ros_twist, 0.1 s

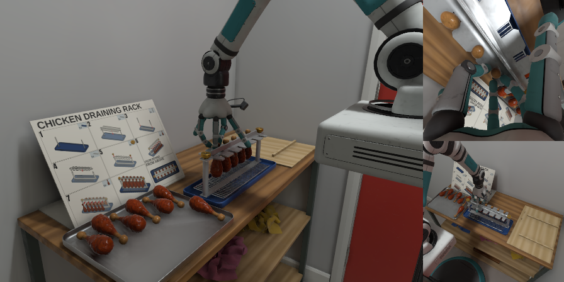R 548 3 933, 0 0 -100, -4 100 0, 25, tips 0 -21 147, 103 -34 137, 13 18 148, -11 14 146, -104 -34 136. Base. Camera 0 747 1234, 57 -76 -30, -79 -61 2

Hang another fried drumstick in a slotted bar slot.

twist: {linear: {x: 0.004, y: -0.001, z: 0.060}, angular: {x: 0.00, y: 0.00, z: 0.00}}
gripper: {position: 0.025}
thumb: {thumb_x: 0.000, thumb_y: 0.000, thumb_z: 0.000}
index: {index_x: 0.019, index_y: -0.005, index_z: -0.014}
middle: {middle_x: 0.000, middle_y: 0.000, middle_z: 0.000}
ring: {ring_x: 0.000, ring_y: 0.000, ring_z: 0.000}
little: {little_x: -0.019, little_y: -0.002, little_z: -0.018}
cmd_vel: {linear: {x: 0.000, y: 0.000}, angular: {z: 0.00}}
